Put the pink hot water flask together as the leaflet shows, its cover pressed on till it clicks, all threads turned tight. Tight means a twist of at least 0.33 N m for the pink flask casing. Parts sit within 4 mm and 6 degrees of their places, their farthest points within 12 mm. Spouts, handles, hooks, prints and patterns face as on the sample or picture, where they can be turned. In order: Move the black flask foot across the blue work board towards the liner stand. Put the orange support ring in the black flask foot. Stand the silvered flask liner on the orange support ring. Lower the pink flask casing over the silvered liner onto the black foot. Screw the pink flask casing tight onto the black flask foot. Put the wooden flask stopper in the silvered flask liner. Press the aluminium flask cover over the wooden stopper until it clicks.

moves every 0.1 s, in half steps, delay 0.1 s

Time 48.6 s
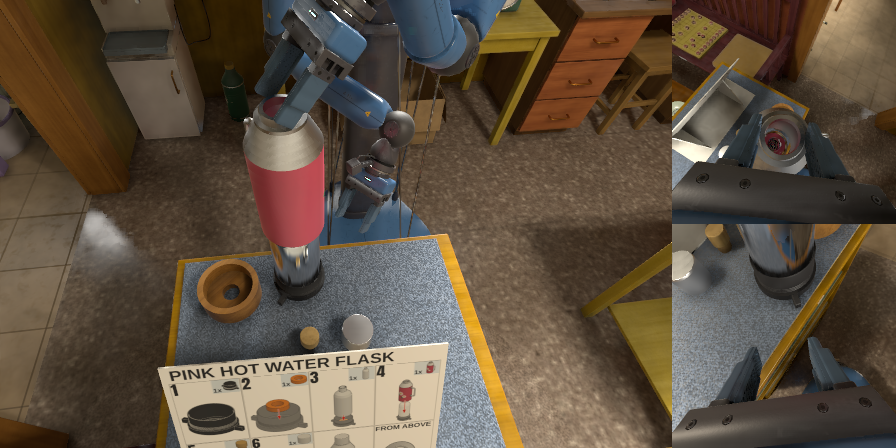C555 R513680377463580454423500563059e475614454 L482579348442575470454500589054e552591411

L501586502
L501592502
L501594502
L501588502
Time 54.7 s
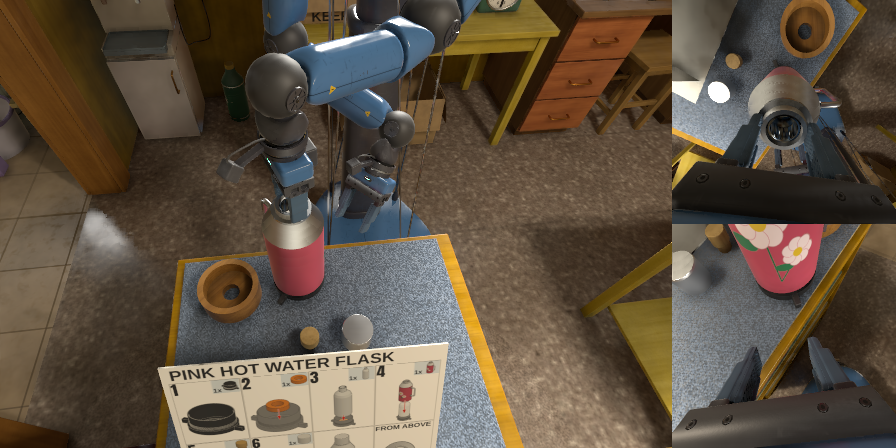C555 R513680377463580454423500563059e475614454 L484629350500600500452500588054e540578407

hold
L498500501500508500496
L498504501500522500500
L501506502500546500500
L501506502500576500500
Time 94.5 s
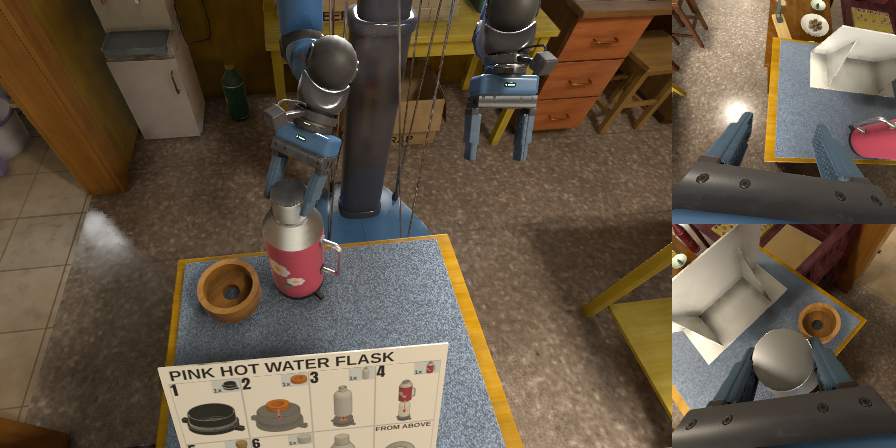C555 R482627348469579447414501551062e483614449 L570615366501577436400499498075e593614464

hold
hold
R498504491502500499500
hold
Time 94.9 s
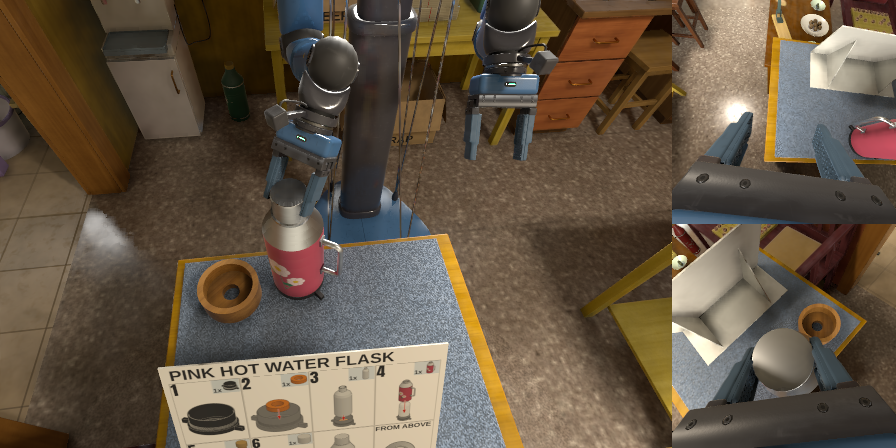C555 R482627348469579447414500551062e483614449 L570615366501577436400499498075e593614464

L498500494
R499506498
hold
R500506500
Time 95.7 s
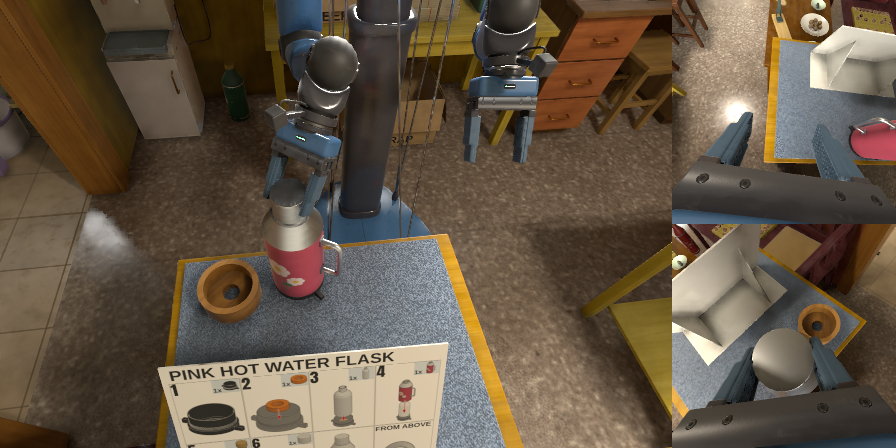C555 R482627348469579447414500551062e483614449 L570615365501577436400500498075e593614464

hold
R501498502
R500494500
hold
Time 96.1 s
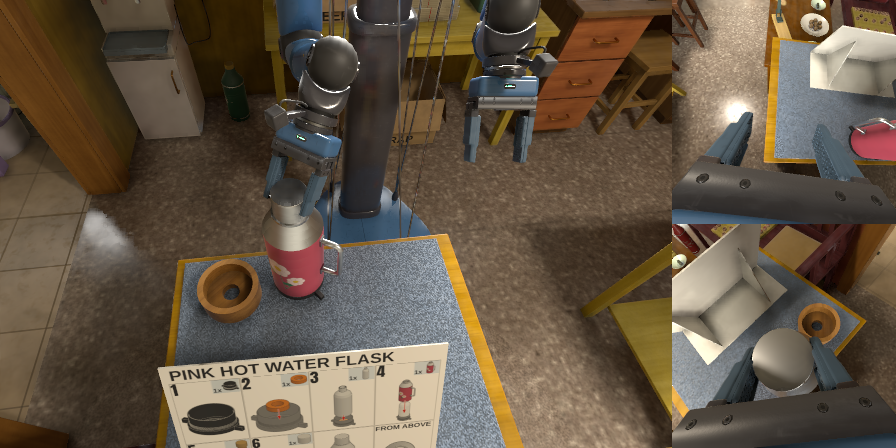C555 R482627348469579447414500551062e483614449 L570615365501577436400500498075e593614464

hold
hold
hold
R501498502498500501523
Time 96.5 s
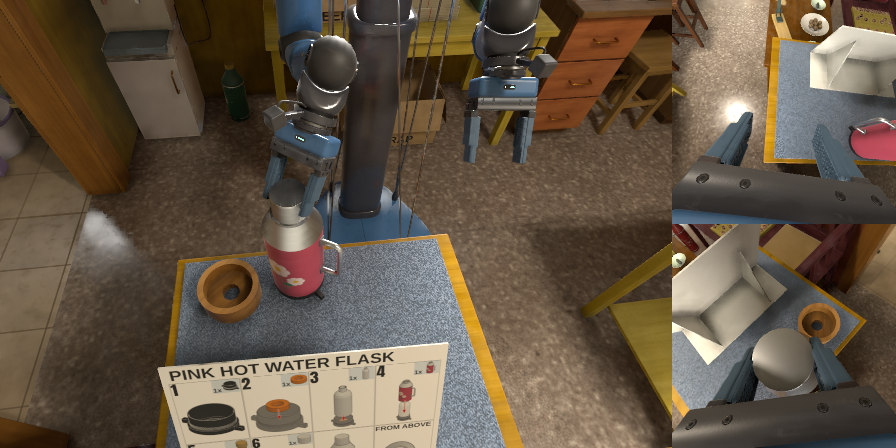C555 R482627348469579448414500551062e483614449 L570615364501577436400500498075e593614464

R501502502
hold
hold
hold
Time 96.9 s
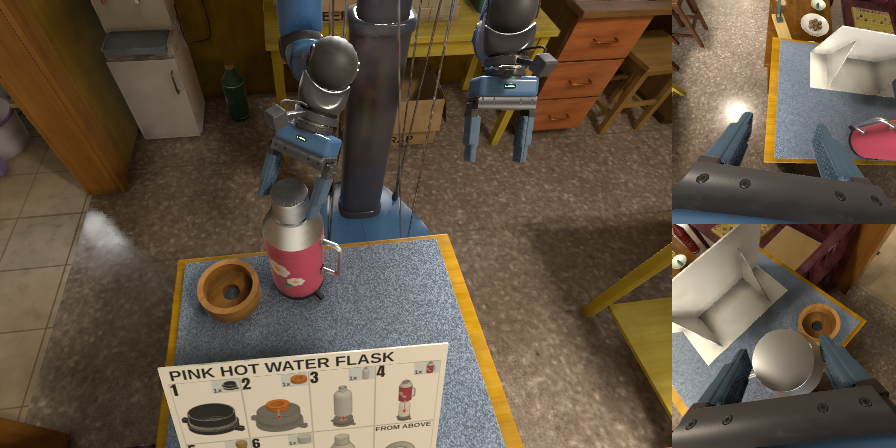C555 R482627348469579447414500551085e483614449 L570615365501577436400500498075e593614464

hold
hold
R504486507
R508470512
R510456515
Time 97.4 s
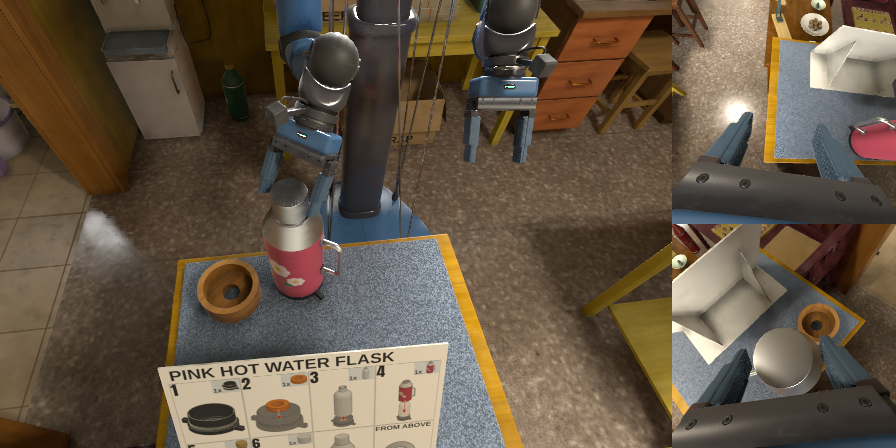C555 R483625349469579447414500551085e483614449 L570615365501577436400500498075e593614464

R512446514
R520442502498498501500
R527442485494496502500
R534446469491494505500
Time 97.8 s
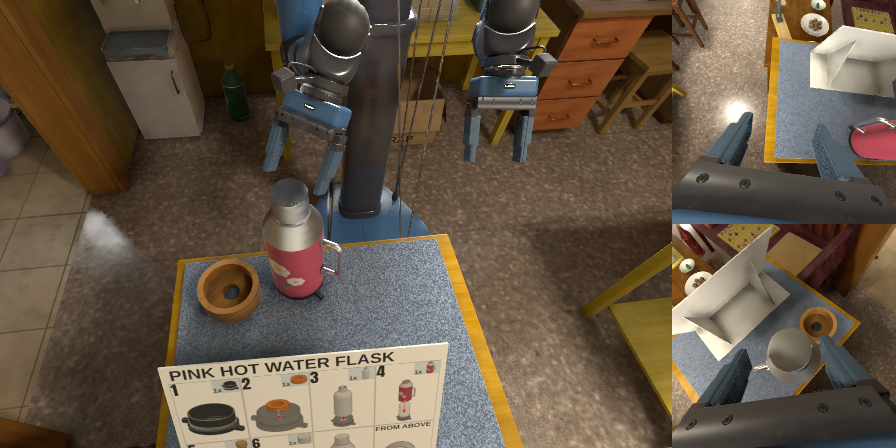C555 R487613350469578446413500550085e485614444 L570615365501577436400500498075e593614464

R537452457490492506500
R530464461491494505500
R520476475494496502500
R509488489
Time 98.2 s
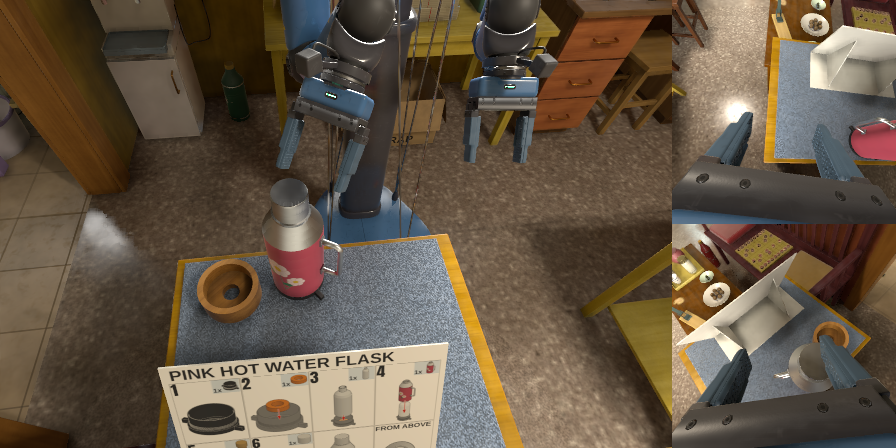C555 R493603342469573439411500546085e489614434 L570615365501577436400500498075e593614464

hold
hold
hold
hold
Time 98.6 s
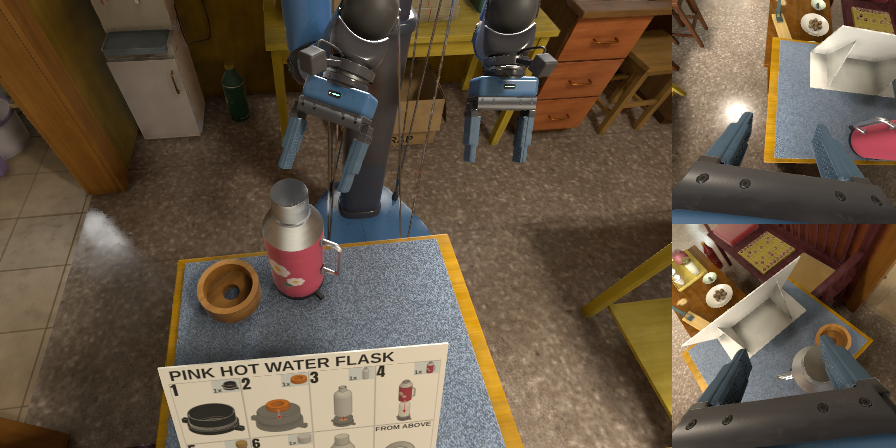C555 R494602342469573439411500545085e490613432 L570615365501577436400500498075e593614464

hold
hold
hold
hold
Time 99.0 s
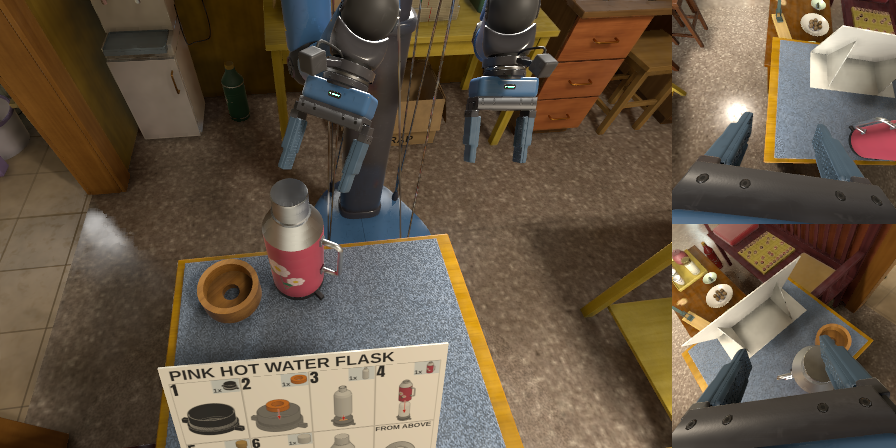C555 R494602341469573439411500545085e490613432 L570615365501577436400500498075e593614464

hold
hold
hold
hold
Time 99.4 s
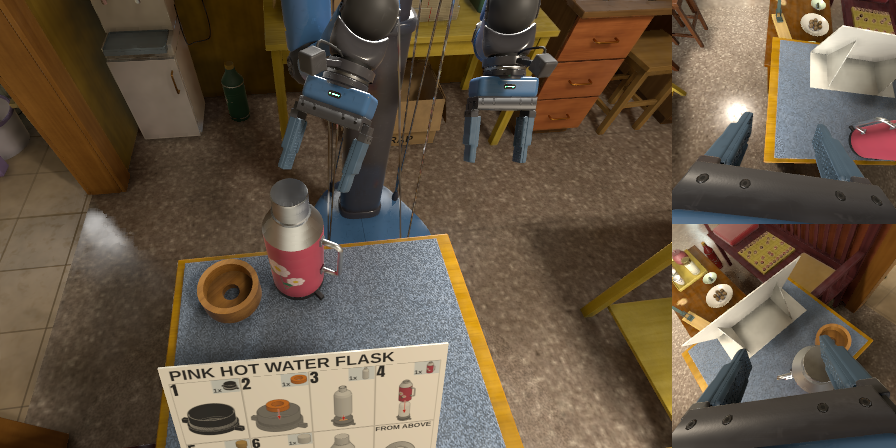C555 R494602342469573439411500545085e490613432 L570615365501577436400500498075e593614464

done
